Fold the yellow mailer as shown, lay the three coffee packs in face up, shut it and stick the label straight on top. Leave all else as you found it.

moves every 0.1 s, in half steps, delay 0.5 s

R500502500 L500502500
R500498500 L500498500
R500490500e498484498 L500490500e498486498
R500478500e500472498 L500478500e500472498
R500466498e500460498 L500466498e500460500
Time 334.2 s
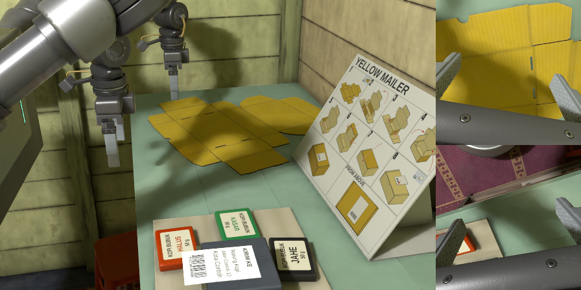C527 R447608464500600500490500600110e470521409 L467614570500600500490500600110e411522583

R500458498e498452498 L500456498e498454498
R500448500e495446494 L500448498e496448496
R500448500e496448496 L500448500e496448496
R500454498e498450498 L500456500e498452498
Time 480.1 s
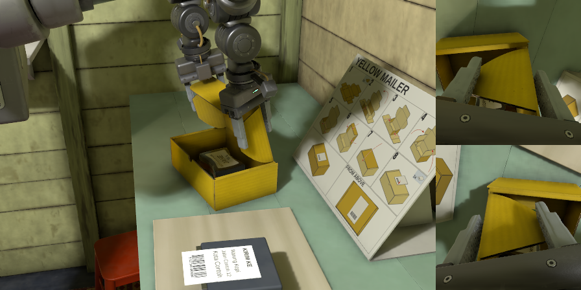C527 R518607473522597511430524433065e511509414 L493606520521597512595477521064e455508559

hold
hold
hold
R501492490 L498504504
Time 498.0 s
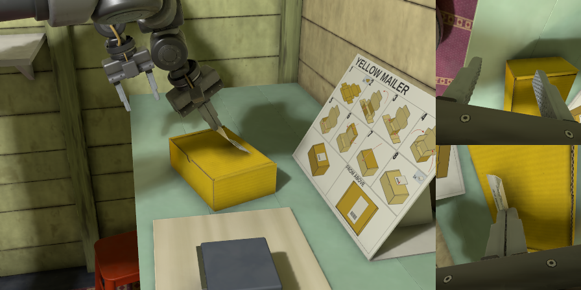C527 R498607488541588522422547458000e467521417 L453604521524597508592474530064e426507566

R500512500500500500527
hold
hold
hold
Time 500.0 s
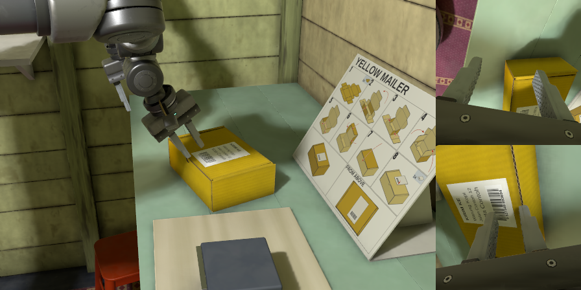C527 R486617482541588522422547458027e469527414 L453604521524597508592474530064e426507566

R543514522
R530538515
R513548507
R502542502
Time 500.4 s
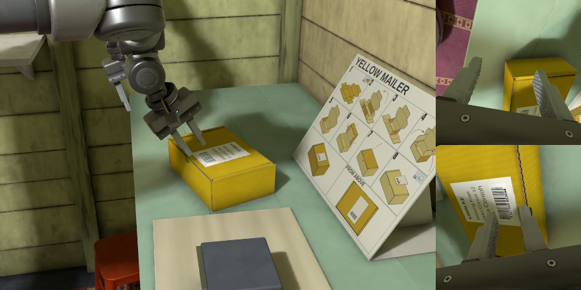C527 R488615483541588522422547458023e469526414 L453604521524597508592474530064e426507566

R500530500
R500516500
R500508500
R500490500
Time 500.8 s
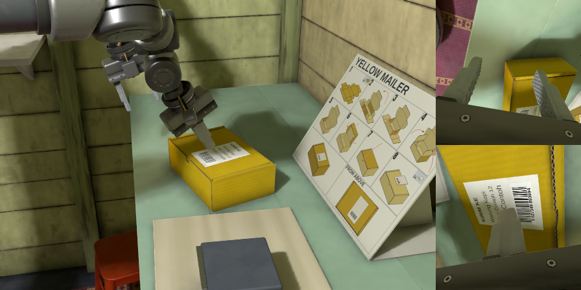C527 R495618487541589522422546458000e467527417 L453604521524597508592474530064e426507566

R506474503
R534484518
R555506528
R543522524
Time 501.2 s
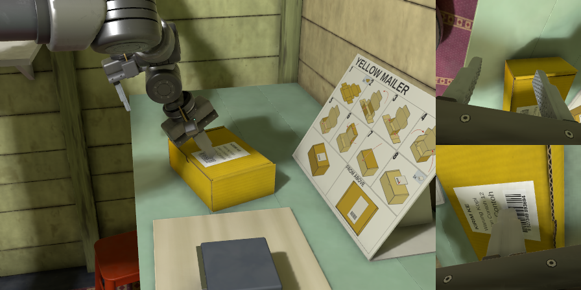C527 R495622487542588522422547458000e467531418 L453604520525597508592474530064e426507566

R517524510
R502516502
hold
R502492500e500484504
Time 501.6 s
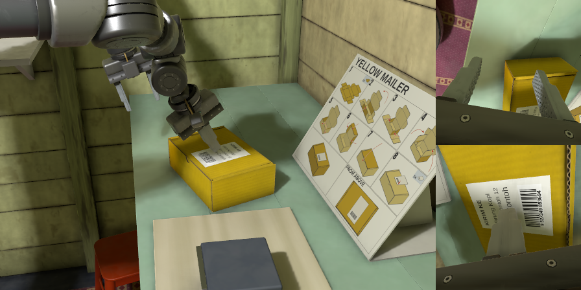C527 R499619489541588522422547458000e466530419 L453604521524597508592474530064e426507566

R508478503e499470508
R534484518e488494521
R554506531e472534541
R543522522
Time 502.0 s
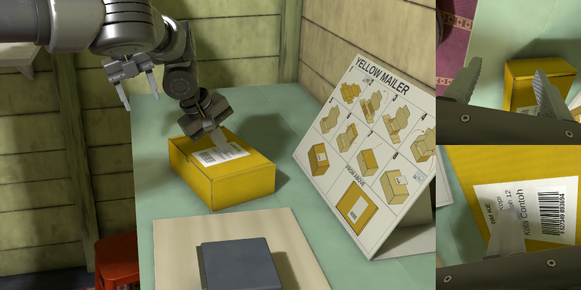C527 R503622491541588522422547458000e464533422 L453604521524597508592474530064e426507566

R517524508
R502516502
R500508498
R502492500
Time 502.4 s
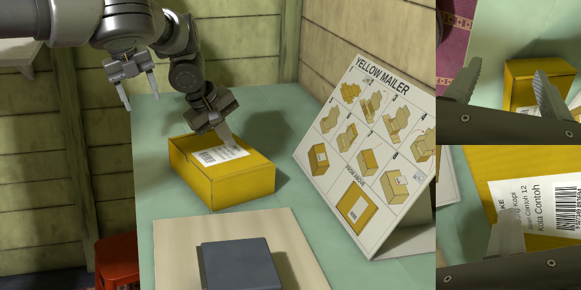C527 R508619494541588522422547458000e463531424 L453604521524597508592474530064e426507566

R502478500
R502478502
R500490500
hold
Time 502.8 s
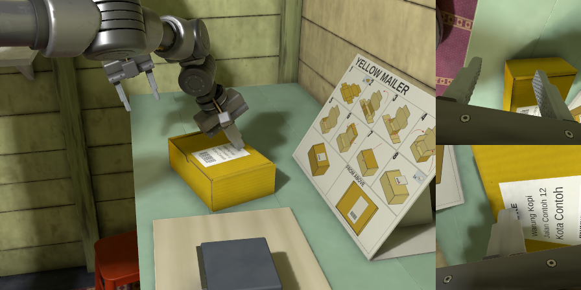C527 R512621496542588522422547458000e460537429 L453604521524597508592474530064e426507566

hold
R491484495498500502540
R480462486496500504540
R467442471495500509540
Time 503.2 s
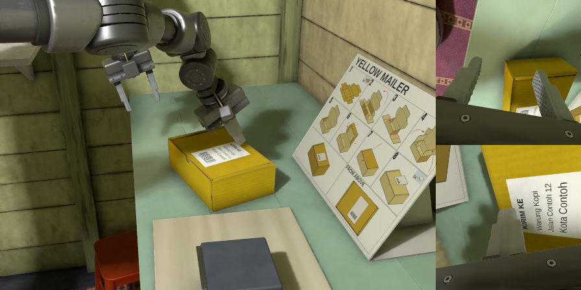C527 R512618496541588522422547458000e460535428 L453604521524597508592474530064e426507566

R455436456495500511540
R451440441495500511538
R453448433493500511500
R461462440493500511500e521454448
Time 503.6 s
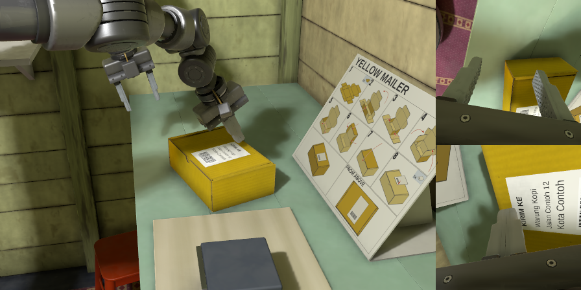C527 R511616495540589522422546458006e461534428 L453604521524597508592475530064e426507566

R471474455495500509500e512464464
R483488474
hold
hold
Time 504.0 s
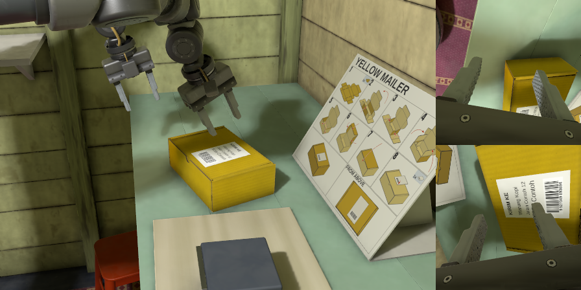C527 R502603486535592518419539457063e467522418 L453604521524597508592474530064e426507567

hold
hold
R498502500
hold
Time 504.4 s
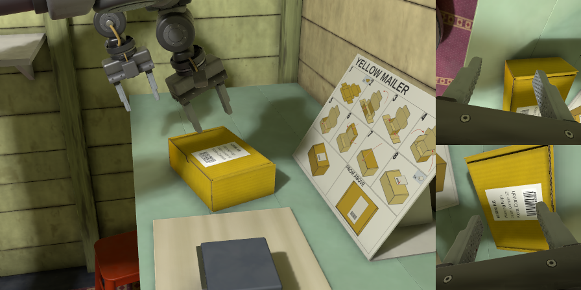C527 R497598478531594516417535456066e470516410 L453604521524597508592474530064e426507567

hold
hold
hold
hold
hold
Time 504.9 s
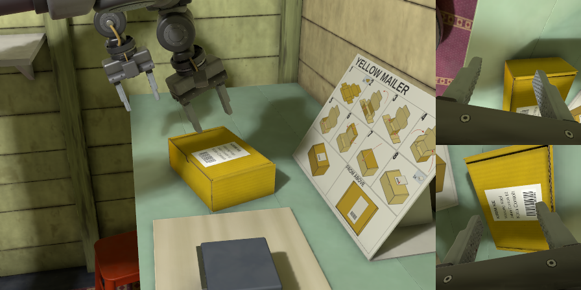C527 R497598478530594516417534455066e470516410 L453604521524597508592474530064e426507566

hold
hold
hold
hold
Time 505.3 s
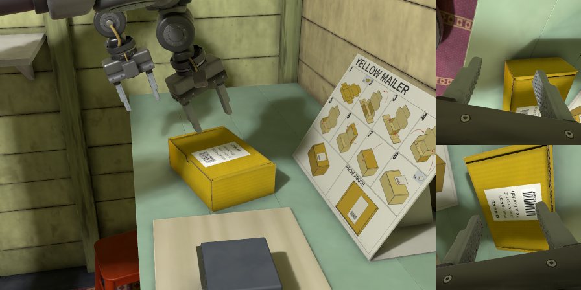C527 R497598478530594516417534455066e470516410 L453604521524597508592474530064e426507566

hold
hold
hold
hold
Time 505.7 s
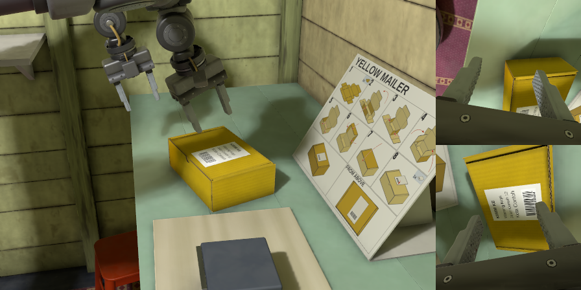C527 R497598478530594516417534455066e470516410 L453604521524597508592474530064e426507566

done
